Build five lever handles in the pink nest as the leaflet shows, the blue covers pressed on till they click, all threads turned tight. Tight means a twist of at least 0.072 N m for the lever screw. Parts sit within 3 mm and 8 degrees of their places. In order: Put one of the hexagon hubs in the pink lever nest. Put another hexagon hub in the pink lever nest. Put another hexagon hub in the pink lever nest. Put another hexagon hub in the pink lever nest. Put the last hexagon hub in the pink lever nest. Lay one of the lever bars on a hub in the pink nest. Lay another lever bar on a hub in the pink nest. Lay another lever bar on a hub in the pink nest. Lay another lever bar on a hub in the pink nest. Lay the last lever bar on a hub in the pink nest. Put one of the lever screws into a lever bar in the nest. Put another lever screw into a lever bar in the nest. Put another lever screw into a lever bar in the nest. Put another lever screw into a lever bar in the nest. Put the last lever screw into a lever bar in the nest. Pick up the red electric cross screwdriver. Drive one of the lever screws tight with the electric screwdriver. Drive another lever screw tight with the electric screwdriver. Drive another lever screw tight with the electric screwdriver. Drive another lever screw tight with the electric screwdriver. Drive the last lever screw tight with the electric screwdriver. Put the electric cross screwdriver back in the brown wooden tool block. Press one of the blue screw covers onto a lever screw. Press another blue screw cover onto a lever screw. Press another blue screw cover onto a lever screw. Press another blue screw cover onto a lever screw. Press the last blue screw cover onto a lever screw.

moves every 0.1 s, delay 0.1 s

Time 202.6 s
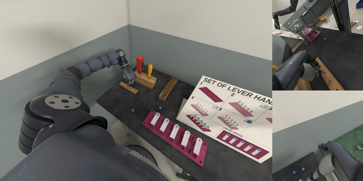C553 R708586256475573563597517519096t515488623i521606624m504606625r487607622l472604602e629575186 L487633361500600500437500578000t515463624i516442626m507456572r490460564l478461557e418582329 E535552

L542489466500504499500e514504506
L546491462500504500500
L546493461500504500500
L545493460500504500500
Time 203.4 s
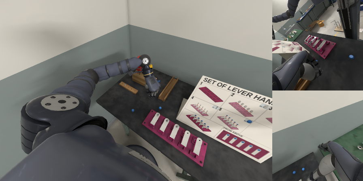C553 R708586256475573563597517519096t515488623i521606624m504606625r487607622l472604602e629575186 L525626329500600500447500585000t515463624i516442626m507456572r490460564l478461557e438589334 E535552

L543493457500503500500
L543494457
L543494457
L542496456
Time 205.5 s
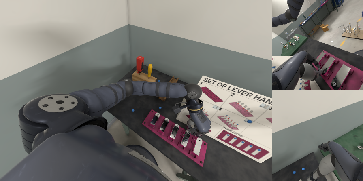C553 R708586256475573563597517519096t515488623i521606624m504606625r487607622l472604602e629575186 L571626276502600492447508585000t515463624i516442626m507456572r490460564l478461557e487600325 E535552

L500504499
L500505499
L499506500
L499506500
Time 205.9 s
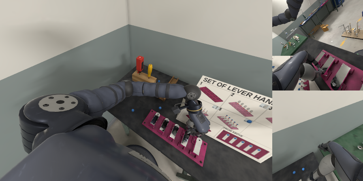C553 R708586257475573563597517519096t515488623i521606624m504606625r487607622l472604602e629575186 L571628276502600492447508585000t515463624i516442626m507456572r490460564l478461557e486600324 E535552

L500506500
L500506500
L500506500
hold
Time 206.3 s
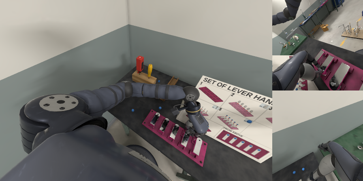C553 R708586257475573563597517519096t515488623i521606624m504606625r487607622l472604602e629575186 L570631276502600492447508585000t515463624i516442626m507456572r490460564l478461557e486601324 E535552

hold
hold
Lt500499500i500501500
L500499500t500501500i500501500
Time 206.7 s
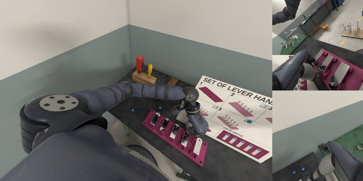C553 R708586256475573563597517519096t515488623i521606624m504606625r487607622l472604602e629575186 L571631276502600492447508585000t515463624i516442626m507456572r490460564l478461557e486602324 E535552

L500498500t500502500i500499500
L499497500t500503500i500497500
L499493501t500504500i499495500
L497488505t500504500i499495500m500500501r500500501l500500501
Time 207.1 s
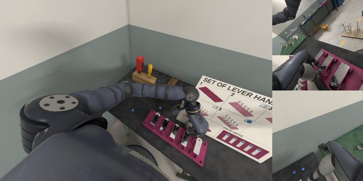C553 R708586256475573563597517519096t515488623i521606624m504606625r487607622l472604602e629575186 L570630276502600492447508585002t515466625i516441626m507456572r490460564l478461557e486602324 E535552

L488486517
L477487531500501500500m500500502r500500502l500500502
L467490543501502500500
L462491548501502500500i500500499l501500501
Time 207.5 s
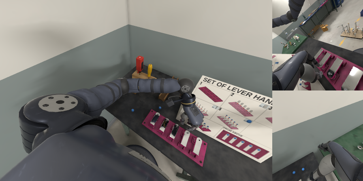C553 R708586257475573563597517519096t515488623i521606624m504606625r487607622l472604602e629575186 L563625285502600493448507585007t515469625i515437626m507456574r490460565l478461559e480599328 E535552

L459493549501501501500
L457495548501501501500
L456497546501501501500
L455497545501500501500
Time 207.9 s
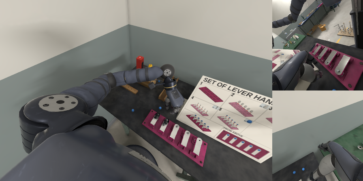C553 R708586256475573563597517519096t515488623i521606624m504606625r487607622l472604602e629575186 L546622306502600494450506586007t515469625i515437625m507456574r490460566l479461560e462595334 E535552

L454498546502499501500
L454499546502498501500e456484502
L455500545501497501500
L455501546501496501500
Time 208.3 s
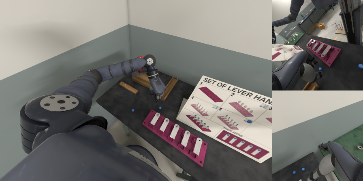C553 R708586256475573563597517519096t515488623i521606624m504606625r487607622l472604602e629575186 L526621325501600497448504585007t515469625i515437625m507456574r490460566l479461560e442590335 E535552

L456503546501496501500
L456504546502496501500
L456506546502496501500
L456507545501496501500
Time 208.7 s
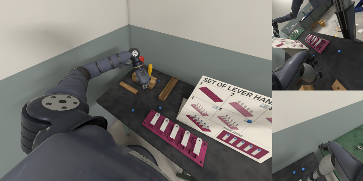C553 R708586256475573563597517519096t515488623i521606624m504606625r487607622l472604602e629575186 L506623345501600499442502582007t515469625i515437625m507456574r490460566l479461560e427585333 E535552

L457511543501496501500
L457514540501496501500e486491496
L459516533501497501500
L463517525501498500500
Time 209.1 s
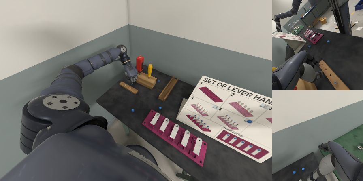C553 R708586256475573563597517519096t515488623i521606624m504606625r487607622l472604602e629575186 L487628363500600499438501578007t515469625i515437625m507456574r490460566l479461560e420581331 E535552

L472515514
L483510507500499500500
L492505503
L498501501
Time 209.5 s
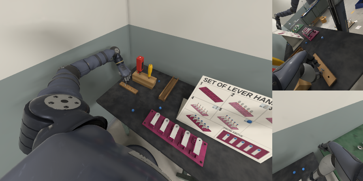C553 R708586256475573563597517519096t515488623i521606624m504606625r487607622l472604602e629575186 L477633369501600499436501577007t515469625i515437625m507456574r490460566l479461560e417580329 E535552

L500500499501500501500
hold
L500500500
L501500500
